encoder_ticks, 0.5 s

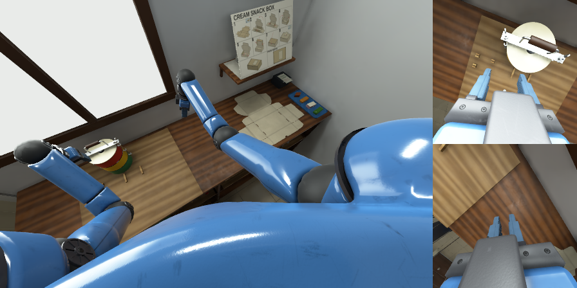R joints -18 48 61 10 -101 -58, 669 15 277, 6 20 -98, 98 -20 1, 20. L joints 36 21 109 0 -110 -10, 487 516 287, 27 20 -94, 45 -89 -6, 60. Torso joints 784. Base. Camera 95 -17 893, 48 -13 -87, -25 -97 0
1846,2589,2740,2167,894,1386,20,2462,2283,3291,2045,795,1934,60,784,0,0,2048

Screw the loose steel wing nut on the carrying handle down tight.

done
